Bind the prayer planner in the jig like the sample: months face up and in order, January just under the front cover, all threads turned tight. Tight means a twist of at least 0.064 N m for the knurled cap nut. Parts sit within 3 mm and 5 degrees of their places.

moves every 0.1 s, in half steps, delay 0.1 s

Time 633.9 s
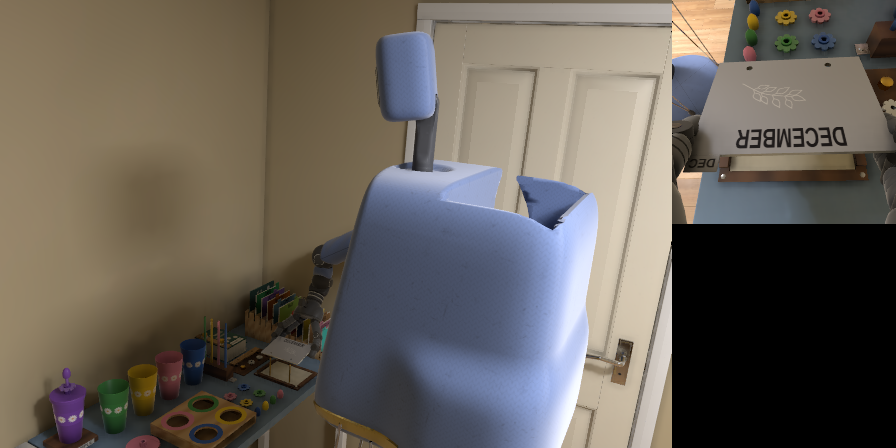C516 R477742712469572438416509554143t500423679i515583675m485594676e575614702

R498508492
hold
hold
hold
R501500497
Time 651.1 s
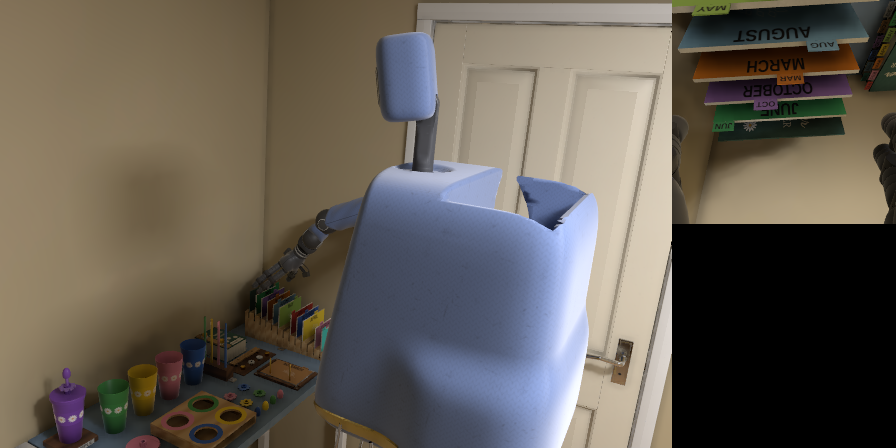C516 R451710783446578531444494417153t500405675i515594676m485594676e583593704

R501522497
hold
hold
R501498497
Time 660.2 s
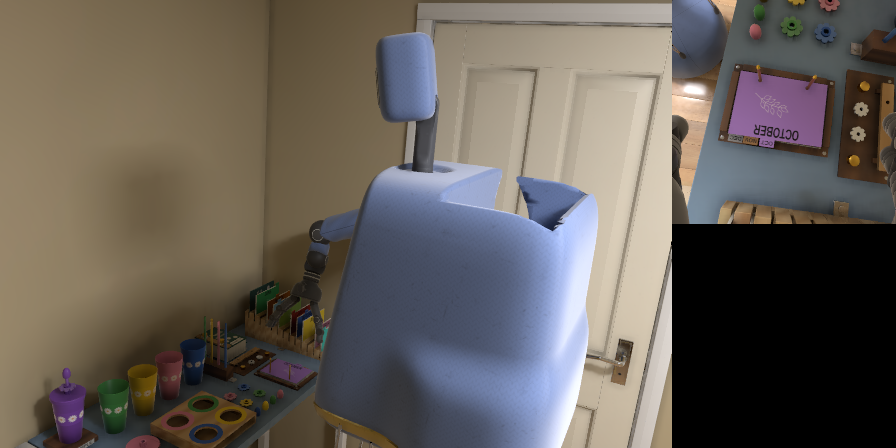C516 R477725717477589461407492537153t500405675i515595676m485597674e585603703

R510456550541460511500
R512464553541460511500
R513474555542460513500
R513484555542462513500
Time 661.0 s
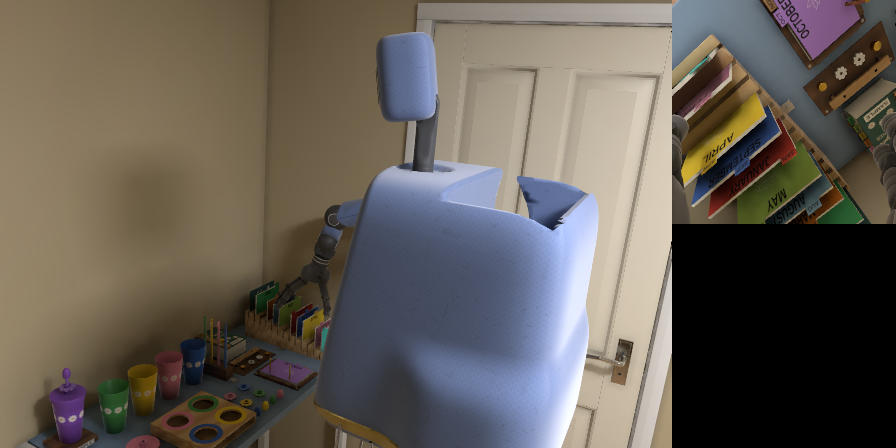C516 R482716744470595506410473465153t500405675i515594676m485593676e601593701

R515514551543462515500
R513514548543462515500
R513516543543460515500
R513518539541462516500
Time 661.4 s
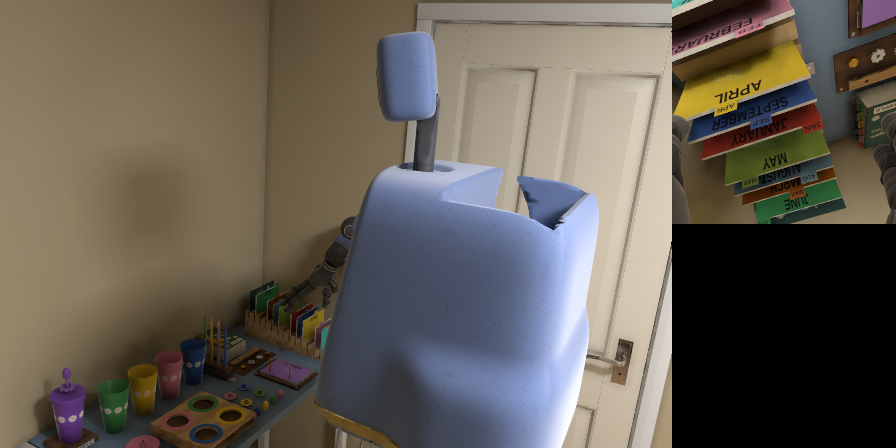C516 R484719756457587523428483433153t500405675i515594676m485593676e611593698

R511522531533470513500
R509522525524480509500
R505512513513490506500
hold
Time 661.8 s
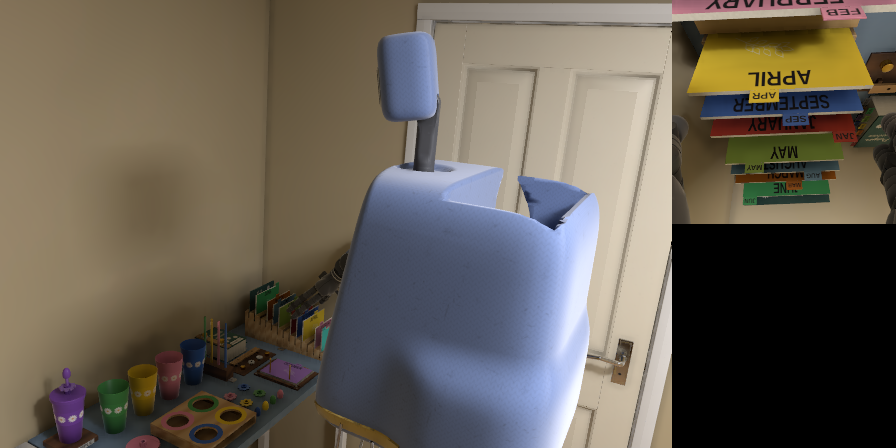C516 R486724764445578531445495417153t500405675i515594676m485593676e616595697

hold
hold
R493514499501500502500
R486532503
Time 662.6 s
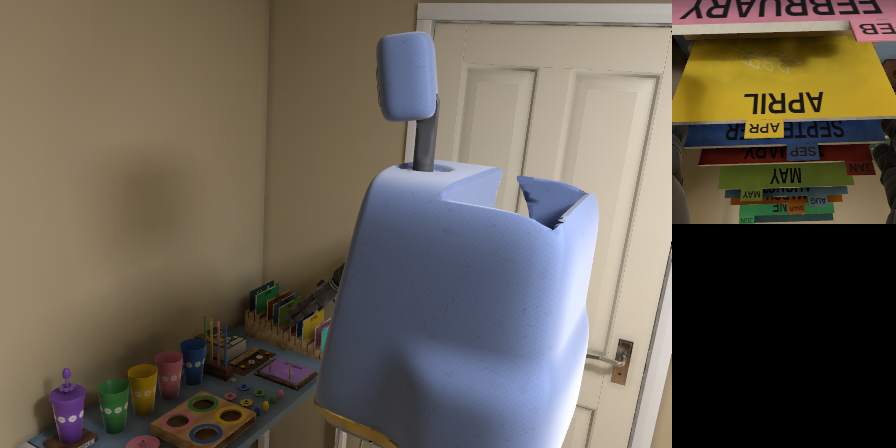C516 R483733765444576532445494416153t500405675i515594676m485593676e611599698

hold
R499496498
hold
hold
hold
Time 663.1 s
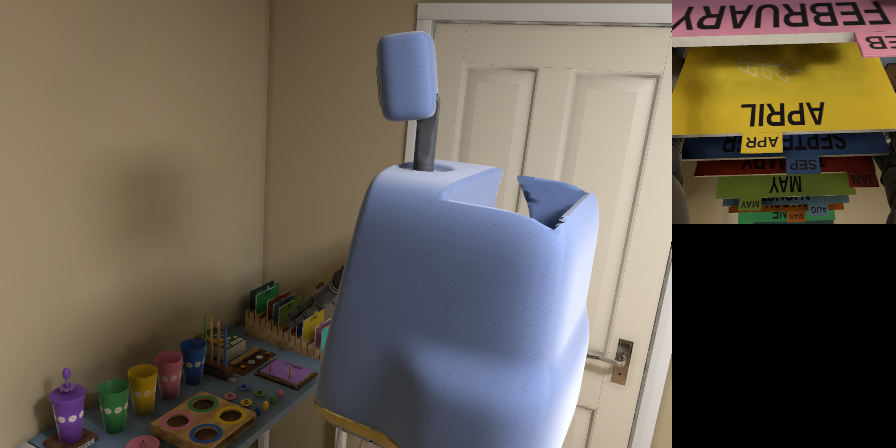C516 R483734765444576532445494417153t500405675i515594676m485593676e609599698

Ri500494501
Rt500496497i500495501
Rt500497498i500495501
Rt500501499i500494501
Rt500504501
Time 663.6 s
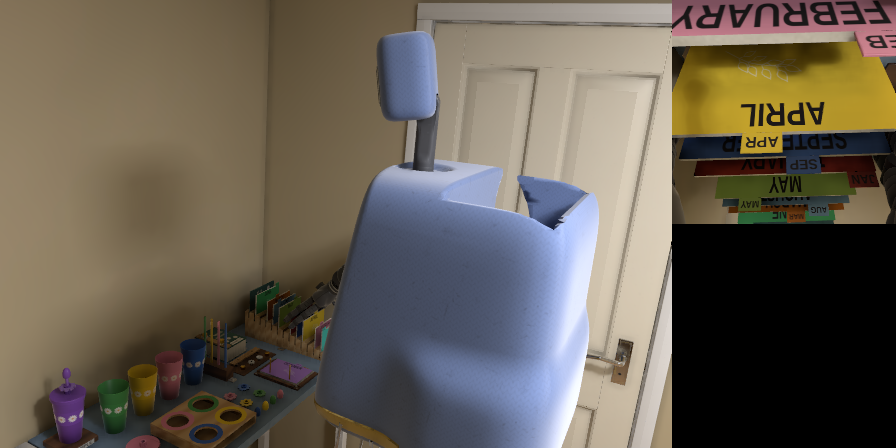C516 R483734765444576532445494417153t500403673i515588677m485593676e609599698

Rt500505501i500494500
Rt500506501i500494500
Rt500506501i500494500
Rt500506501i500493500
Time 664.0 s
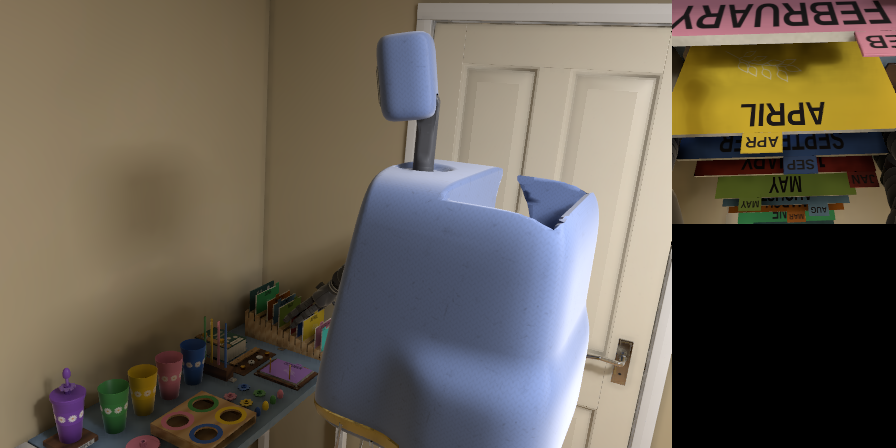C516 R483734765444576532445494417153t500411675i515579678m485593676e609599698

Rt500506501i500492500
Rt500506501i500491500
Rt500508502i500488501
R501492497t500510503i500484502
R501476497t500513503i500481502
R501452497t500515504i500480502
R501420497
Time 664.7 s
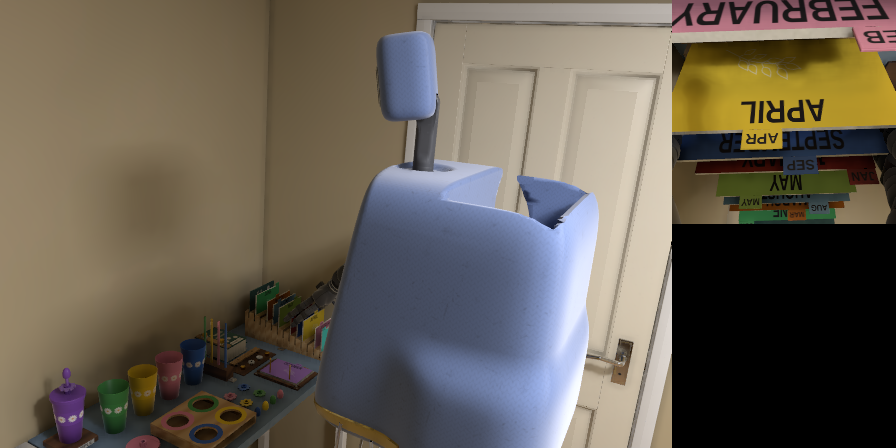C516 R483733765444576532445494417147t500415675i515575677m485593676e610598698

R502394495
R500378491
R497378486495502498500
R491410473478516494500
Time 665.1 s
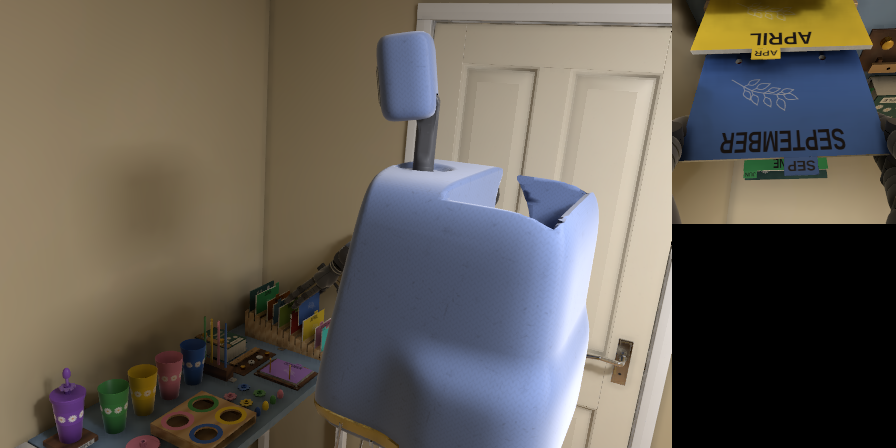C516 R483715765444576533445495417146t500416675i515575677m485593676e619592696

R488450459463530487500
R486480451454536485500
R486496448452538484500
R492508445452538484500e429502524
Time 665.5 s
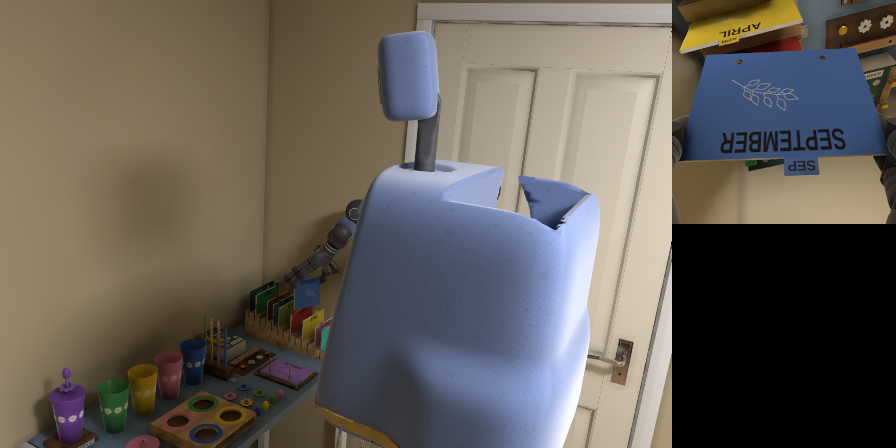C516 R481699757454586523430481432146t500416675i515575677m485593676e616589697

R491514440453538483500e428500523
R491522436453540483500
R491530436452540484500
R493538435452538484500
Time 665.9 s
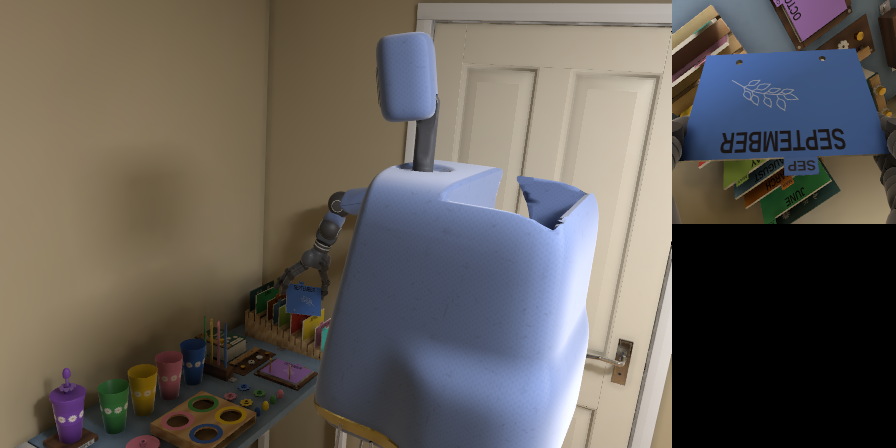C516 R480703744468595503411471464146t500416675i515575677m485593676e604590701

R493544435452538484500
R491550436452538484500
R493552439452538484500
R495556443453538486500
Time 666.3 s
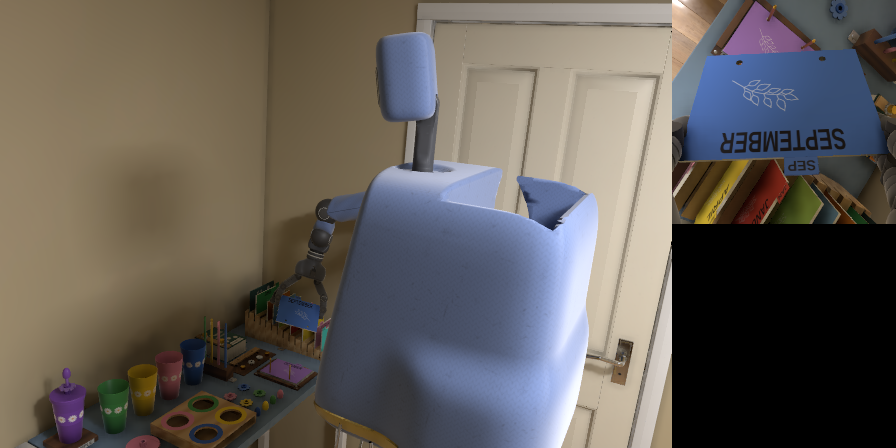C516 R478712732474595480404473498146t500416675i515575677m485593676e592595703

R496558445454538485500
R497560451454538485500e450548496
R497562458455536486500e449554495
R498568464462532489500e455562493
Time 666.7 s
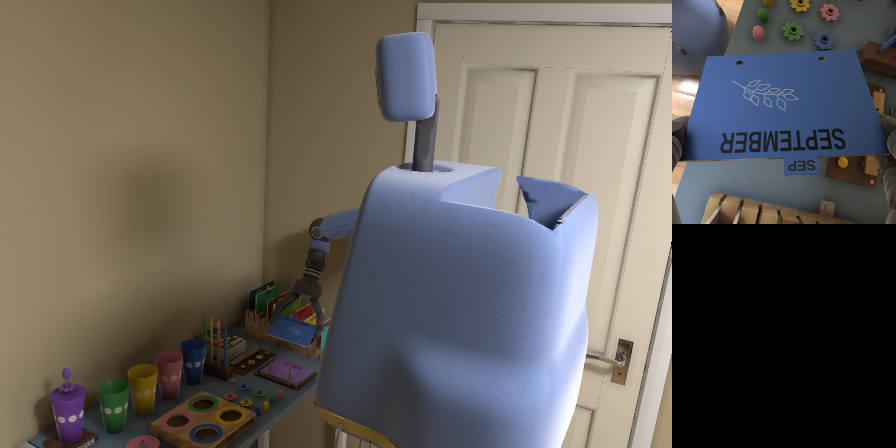C516 R476727718475584452407493537146t500416675i515575677m485593676e582604703

R501570469470524492500e461562488
R503554480484514495500e469548490
R500538488e475530493
R502518495
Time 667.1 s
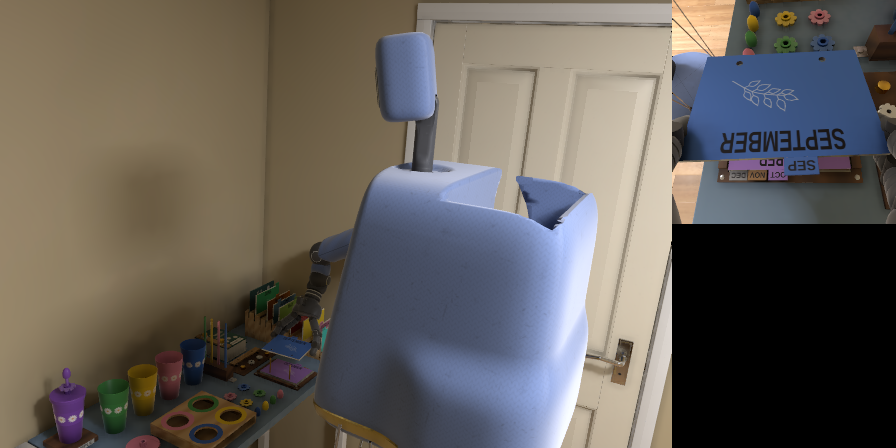C516 R476740712470573439416509553146t500416675i515575677m485593676e575615702

hold
hold
hold
R499502498499502503500
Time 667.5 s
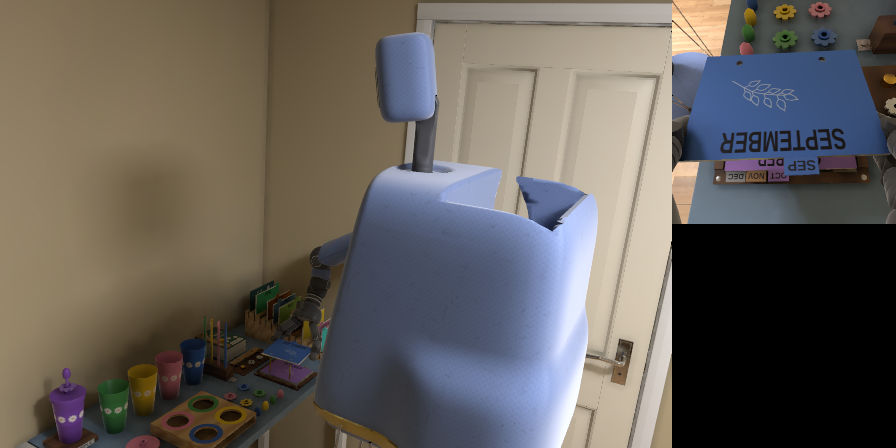C516 R476744712470573439416510554146t500416675i515575677m485593676e574617701

R498506497
R498508497499502503500
R496506498499504503500
R498504497
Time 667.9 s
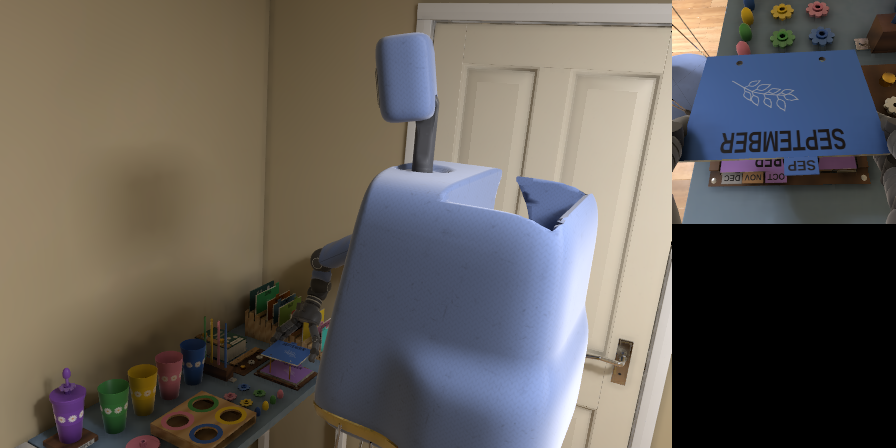C516 R475746712468572439417509555146t500416675i515575677m485593676e575618701

hold
R501496497501500502500
hold
hold
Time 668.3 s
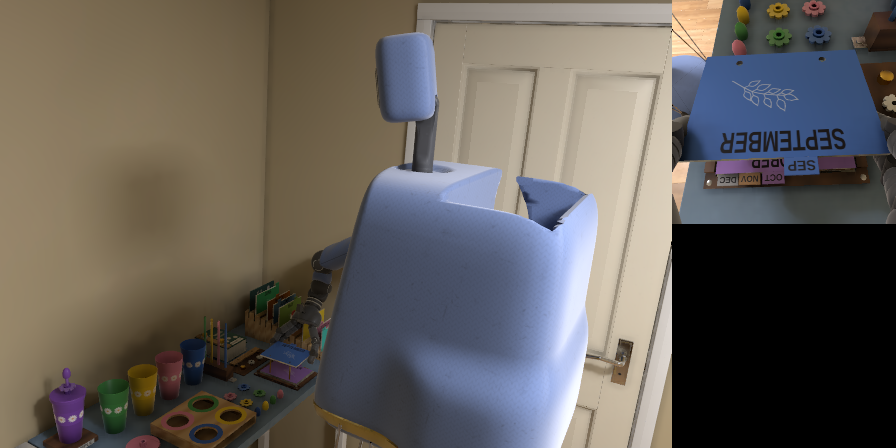C516 R475746712466572439417508556146t500416675i515575677m485593676e575619701

R500498496
R501502497
R501506497
R502510496
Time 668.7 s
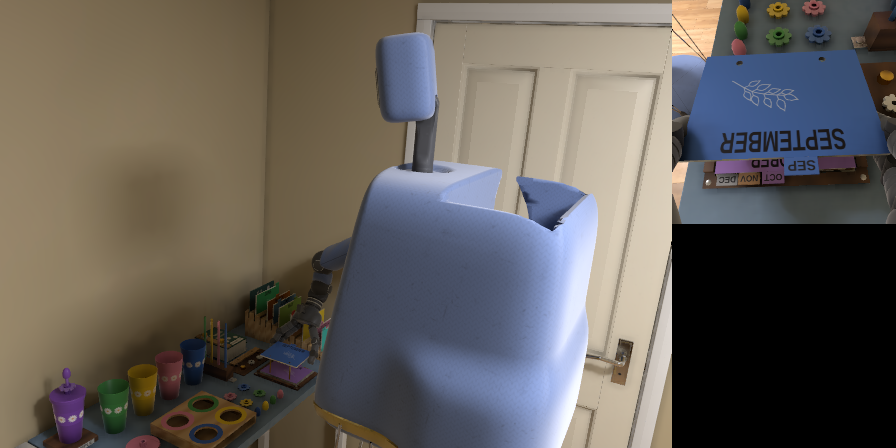C516 R475747712466572439417508556146t500416675i515575677m485593676e575619701

R501510497503500498500
R501506497509500495500
R500506496510500494500
R500506496510500494500
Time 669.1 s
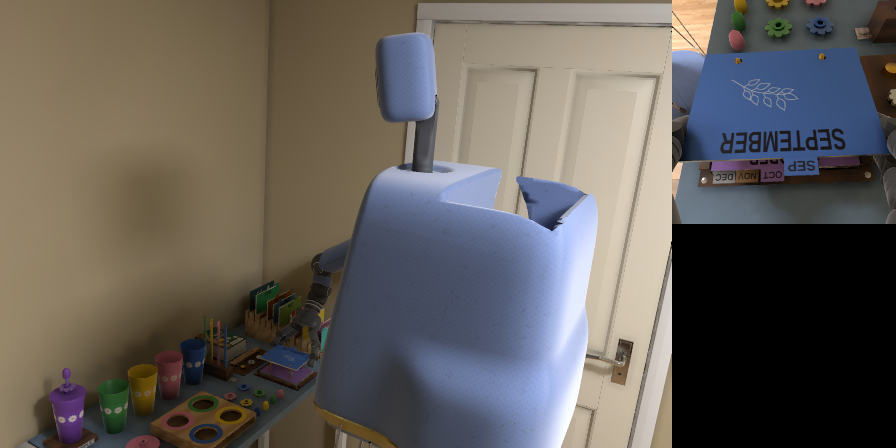C516 R475750712467574441417508556146t500416675i515575677m485593676e575620701

R501502497
hold
hold
hold
Rt500501501i500497501
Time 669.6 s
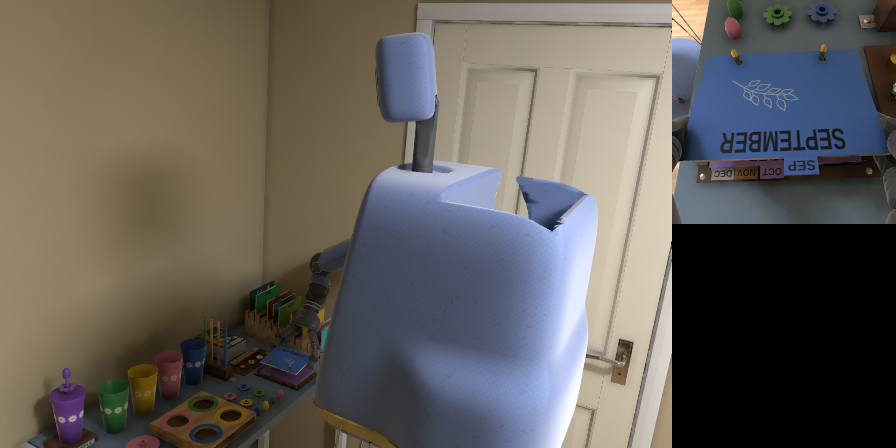C516 R475751712469577445418508556148t500414675i515577676m485593676e575620701

Rt500501500i500500501
Rt500499500i500501500m500502499
R501492497t500498500i500501500m500503498
R501476497t500497501i500502500m500505497
R500454500503498501500t500495501i500509500m500509494
R498428508511490503500t500494500i500511501
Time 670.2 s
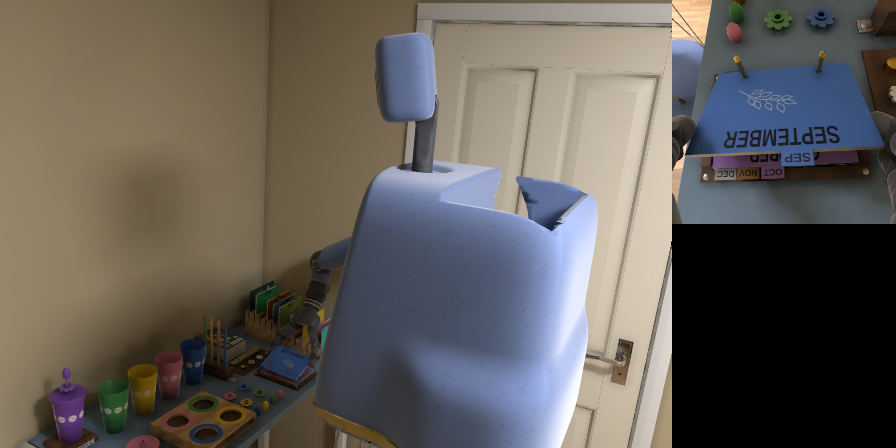C516 R475748712469578445417507556153t500411675i515580676m485597674e576619701

R497412520521482504500t500495499i500509500m500503498e509446511
R493414532530472508500i500507500m500498502
R490426540538464511500i500503500m500495504
R488438548544460512500m500494504
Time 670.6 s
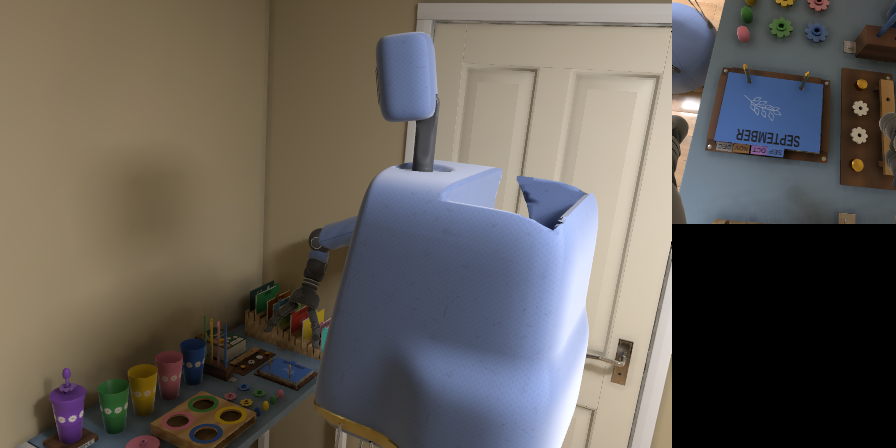C516 R474731718473585455409493542153t500405675i515593676m485601672e581607703

R487444558544460512500m500493504
R487450562543462510500
R486456565544462512500
R485460571544462512500
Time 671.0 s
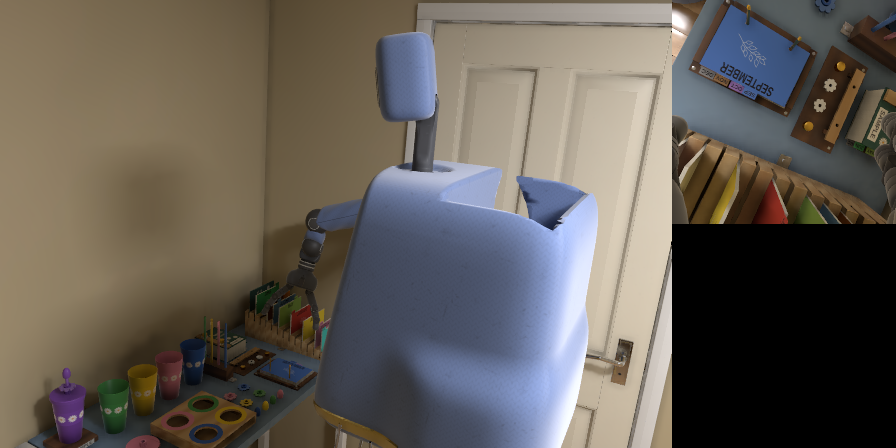C516 R471720732475594478403477508153t500405675i515594676m485594676e583599704

R486466572544462512500
R486474572545462514500e512482500
R487478574545462514500e515486498
R488482571545462514500
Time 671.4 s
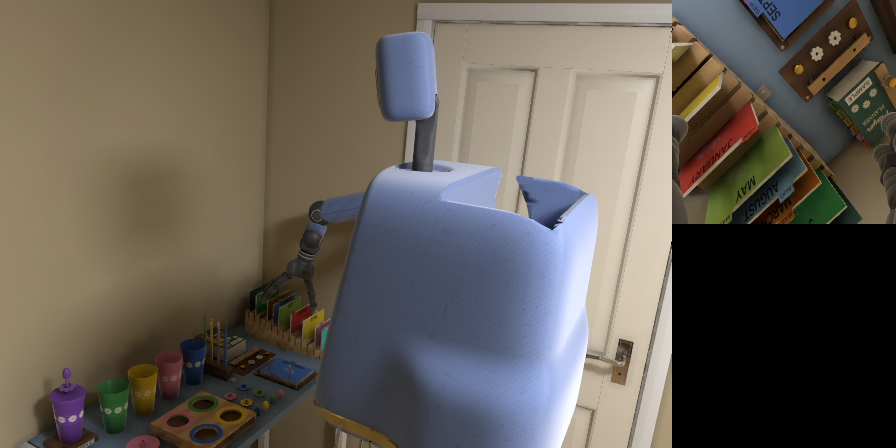C516 R468714750470595501409471470153t500405675i515594676m485594676e586594704

R490490568545462514500
R490496563545462514500
R490500559545462514500
R493508552544462516500
